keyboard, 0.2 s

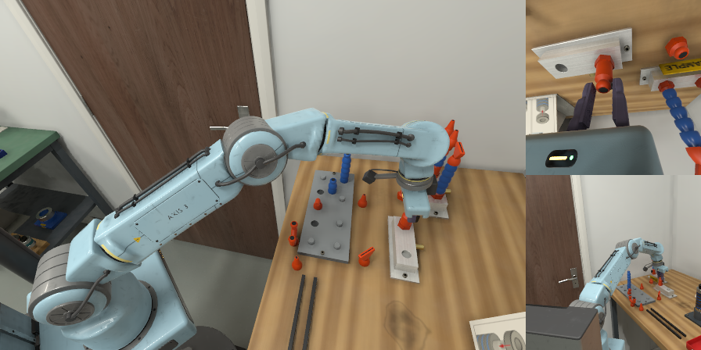R 291 538 409, 14 99 -4, 24 1 97, 26. Camera 633, -8 69 72, 99 12 0

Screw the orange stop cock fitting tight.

> a6 w1 k1 q23
